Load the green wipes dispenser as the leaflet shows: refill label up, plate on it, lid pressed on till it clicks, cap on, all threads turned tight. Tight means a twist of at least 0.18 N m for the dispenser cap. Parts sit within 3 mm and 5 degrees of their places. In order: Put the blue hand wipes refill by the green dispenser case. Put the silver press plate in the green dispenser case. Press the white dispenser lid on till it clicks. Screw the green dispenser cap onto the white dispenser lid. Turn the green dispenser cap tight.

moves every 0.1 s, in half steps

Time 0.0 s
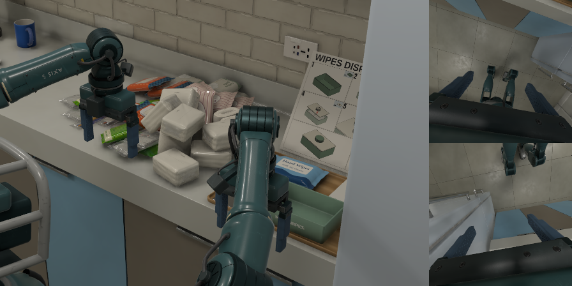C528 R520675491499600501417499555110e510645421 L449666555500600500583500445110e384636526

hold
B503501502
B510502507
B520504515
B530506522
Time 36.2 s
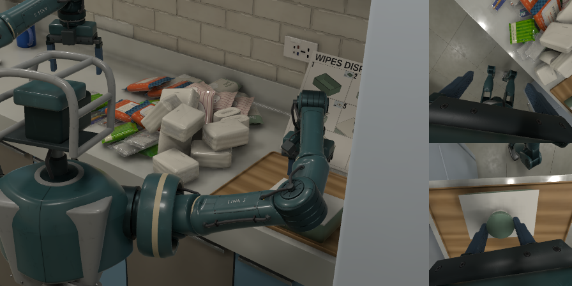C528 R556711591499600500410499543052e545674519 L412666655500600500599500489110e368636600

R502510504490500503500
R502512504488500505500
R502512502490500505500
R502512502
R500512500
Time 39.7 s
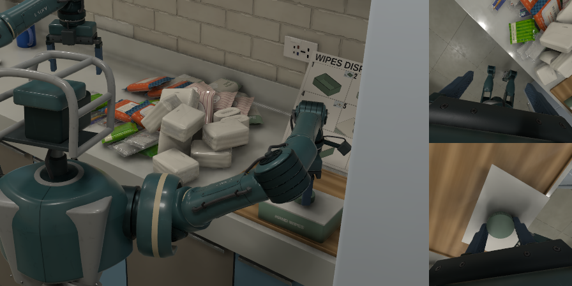C528 R556718591499600500499500400052e535659518 L412666655500600500599500489110e368636600

R500504502500606500500e500500502
R500504502500606500500e502500502
R500504502500606500500e500500502
R500504502500604500500e500500502
R500504502500604500500
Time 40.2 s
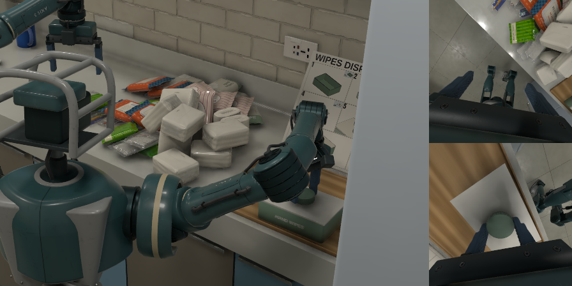C528 R557718591499600500416500446052e535659519 L412666655500600500599500489110e368636600

R500504502502598500500e479470510
R500504502500578498500
R500504502500552500500
R500504502502526500500
hold
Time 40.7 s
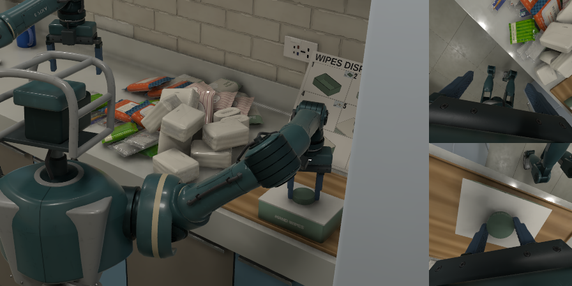C528 R557718591499600500400499506052e530652521 L412666655500600500599500489110e368636600

hold
R500504502500498498515
hold
R500500502
R500498500502500500500
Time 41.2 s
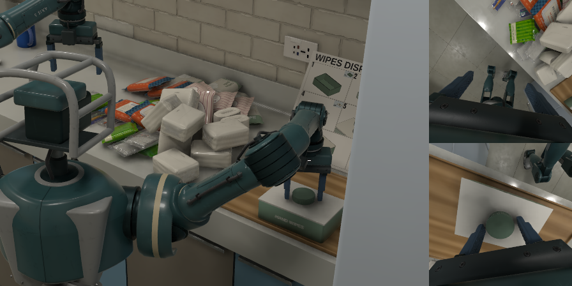C528 R557719591500600500400500506067e530652521 L412666655500600500599500489110e368636600

R500498500500498500500
R500500500500482500500
R500498500500460500500
R500500500500432500500
R500500500500408500500e533544487
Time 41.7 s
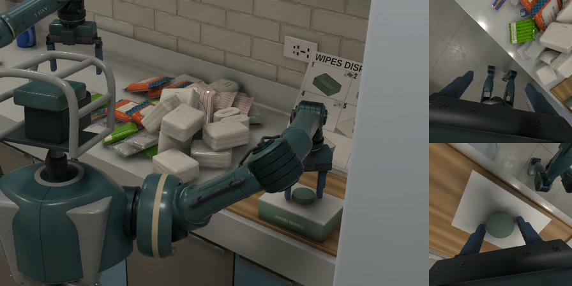C528 R557718591500600500403500476067e532655520 L412666655500600500599500489110e368636600

R500500500498396500500
R500500500498392500500
R500500498500392500500
R500502498500394500500
R500502498498392500500
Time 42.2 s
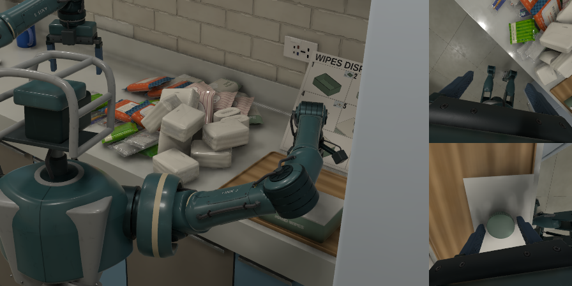C528 R557718591500600501468501405067e540667517 L412666655500600500599500489110e368636600

R500502500498392500500
R500500500500392500500
R500500498500392500500e520542502
R500500500500392500500
R500500500500394500500e504510502
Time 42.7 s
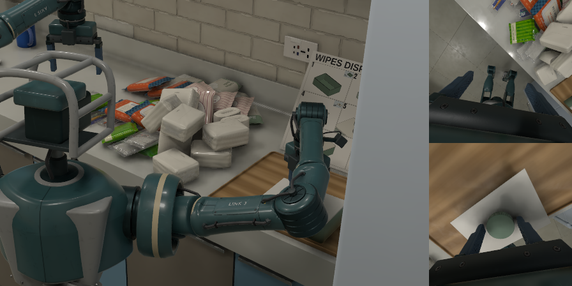C528 R556718591500600501565501424067e546678517 L412666655500600500599500489110e368636600

R500500500498394500500
R500500500498392500500e498494500
R502502500500390500500
R500500498500392500500e498496498
R500500500500394500500e498496498
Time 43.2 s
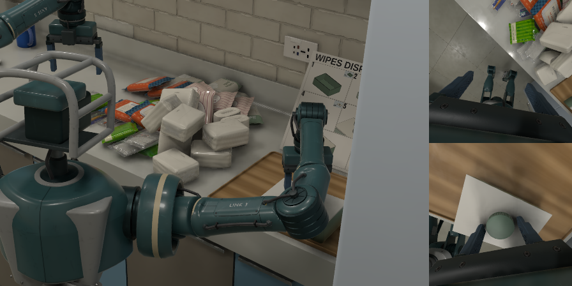C528 R557718591500600500599500515067e546678518 L412666655500600500599500489110e368636600

R500500500500398500500e498496500
R500500500500420500500e496492498
R500500500500448500500
R500500500500474500500
hold
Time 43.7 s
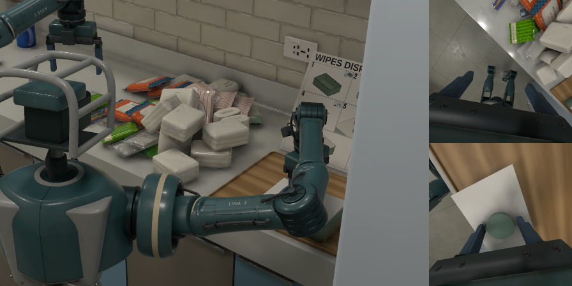C528 R557718591500600500571500571067e545677517 L412666655500600500599500489110e368636600

hold
R500500500500500500500
hold
R500500502500500500460
R500498502500500500460
R500500500500500500460
R500500498500500500460
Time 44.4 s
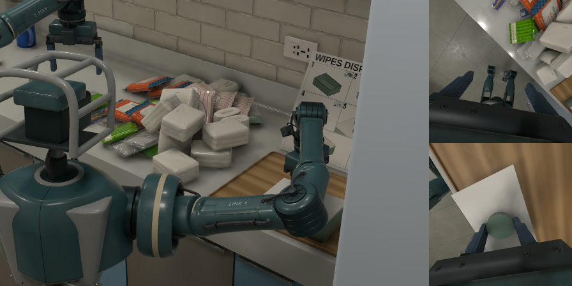C528 R557718591500600500570500571053e545677518 L412666655500600500599500489110e368636600

R500500500500500500490
R500500500500500500490
R500500500500504500490
R500502500500520500500
R500504500500540500500
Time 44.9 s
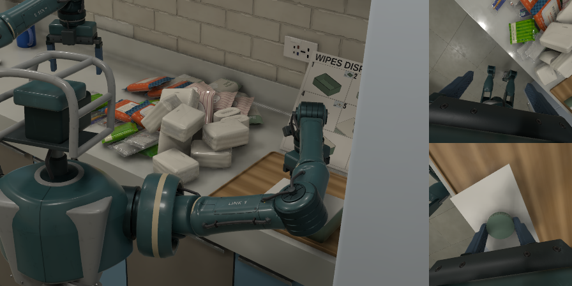C528 R557718591500600500577500563053e545676518 L412666655500600500599500489110e368636600

R500504500500570500500
R500504500500596500500
R500504500500606500500
R500504500502608500500
R500504500502612500500
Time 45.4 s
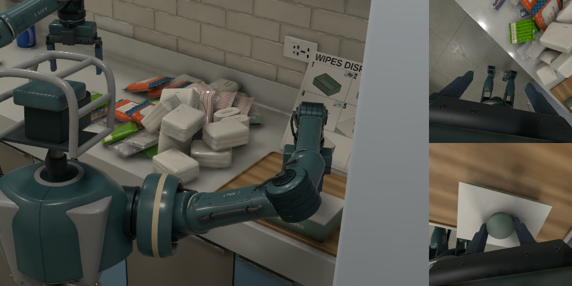C528 R557718591500600500597500477053e541669517 L412666655500600500599500489110e368636600

R498502500500610500500
R498502500500610500500
R498502500500610500500
R498502500500610500500e486478505
R498502502500608500500e498496502
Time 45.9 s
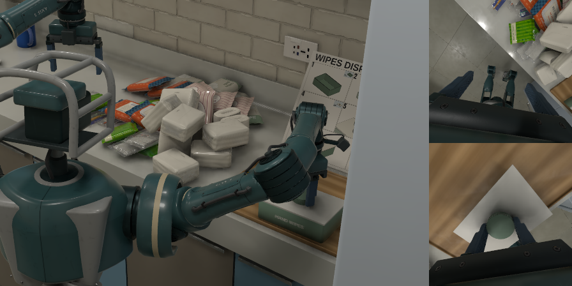C528 R557719591500600500529500404053e535659519 L412666655500600500599500489110e368636600

R500502502500608500500e500498502
R500502502500610500500e500500500
R500502502500610500500e504504500
R500502502500608500500e498498500
R500502502500608500500e496496502
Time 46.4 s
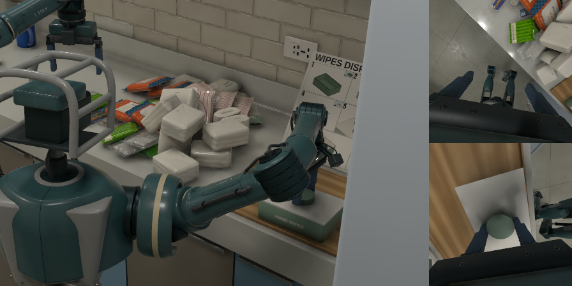C528 R557719591499600500433500426053e535658519 L412666655500600500599500489110e368636600

R500502502500602500500
R500502502500576498500
R500502502500546498500e490486505
R500502502502528500500
R500502502502520500500
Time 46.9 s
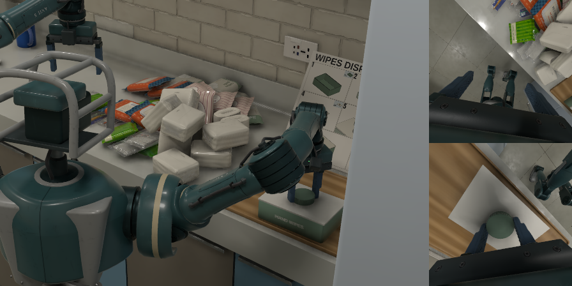C528 R556719591500600500405500469052e532655520 L412666655500600500599500489110e368636600

hold
hold
R500502500500504500500
R500500500500504500540
R500498500500504500540e504504498
R502494500500502500540e508510495
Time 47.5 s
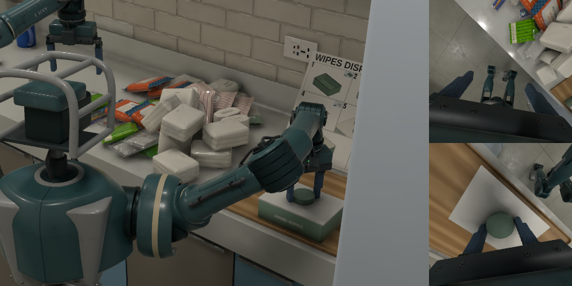C528 R556719591500600500404500472063e532655520 L412666655500600500599500489110e368636600

R502492500500502500540e510512495
R500490500500502500538e508510495
R498484500e502504498
R500472500
R500454500
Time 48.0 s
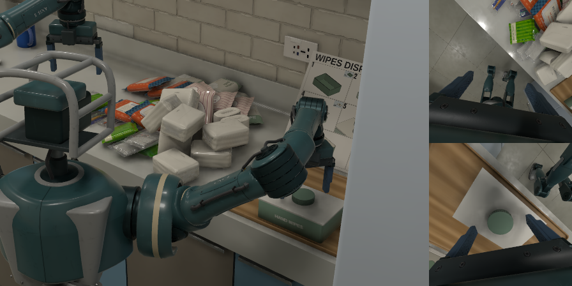C528 R557714591500600500404500472108e533656519 L412666655500600500599500489110e368636600

R498434500
R498418500
R498410500
R498418500
R500434500
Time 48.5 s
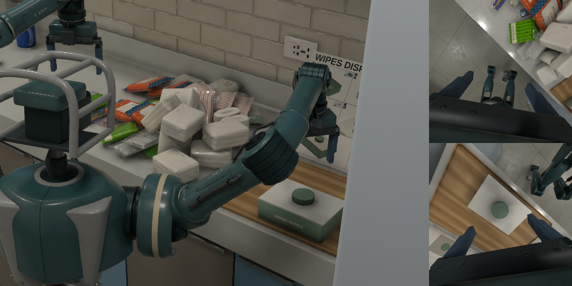C528 R556693591500600500404500473110e529650522 L412666655500600500599500489110e368636600

R500456500
R500476500500498500500
R500490500
hold
hold
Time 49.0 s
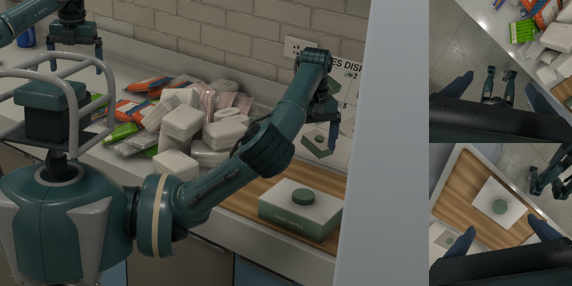C528 R557686591500600500404500472110e527648524 L412666655500600500599500489110e368636600

hold
hold
hold
hold
hold
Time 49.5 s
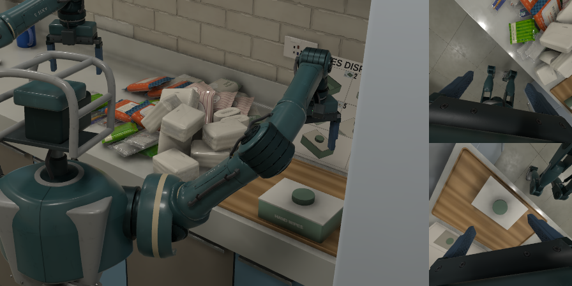C528 R557687591500600500404500472110e527648524 L412666655500600500599500489110e368636600

hold
hold
hold
hold
hold
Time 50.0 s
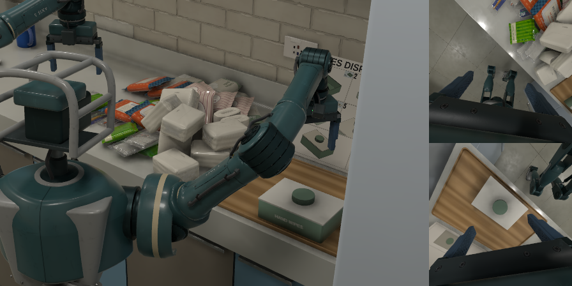C528 R557687591500600500404500472110e527648524 L412666655500600500599500489110e368636600

done
